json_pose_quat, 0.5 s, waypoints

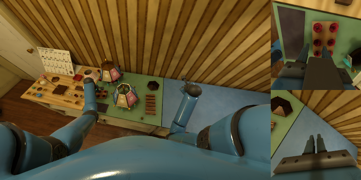R 490 -432 275, 60 -32 -74, 29 -77 57, 13. L 584 358 78, 4 5 -100, 96 -28 2, 46. Base. Camera 101 -5 884, 54 -3 -84, -6 -100 0
{"right": {"position": [0.490, -0.432, 0.275], "rotation": [0.244, 0.903, 0.231, 0.269], "gripper": 0.013}, "left": {"position": [0.584, 0.358, 0.078], "rotation": [0.010, -0.800, -0.599, -0.032], "gripper": 0.046}, "base": [0.000, 0.000, 0.000]}

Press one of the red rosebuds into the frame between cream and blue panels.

{"right": {"position": [0.489, -0.431, 0.276]}, "left": {"position": [0.590, 0.364, 0.070], "rotation": [0.003, -0.792, -0.610, 0.000]}}
